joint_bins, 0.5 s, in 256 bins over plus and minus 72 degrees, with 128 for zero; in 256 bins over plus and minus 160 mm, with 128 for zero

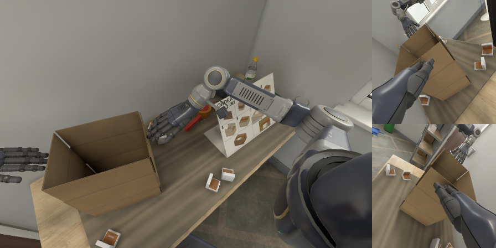R joints 53 72 -82 93 105 -74 -55, 444 -125 297, -1 7 -100, 0 100 7, 29, tips 56 104 74, 27 143 97, 5 153 102, -18 145 97, -40 123 85. L joints 68 79 -81 61 117 -97 -95, 457 388 299, 0 -7 -100, 0 100 -7, 29, tips 55 -104 74, 26 -143 97, 5 -153 102, -18 -145 97, -40 -123 86. Torso joints 723. Base. Head -20 50. Camera 106 -26 779, 60 -22 -77, -34 -94 0

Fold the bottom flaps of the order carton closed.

116 119 120 127 117 144 134 77 128 128 128 128 128 128 128 128 127 128 128 128 128 128 128 126 116 123 141 124 142 136 79 128 128 128 128 128 128 128 128 128 128 128 128 128 128 128 127 128 128 128 128 128
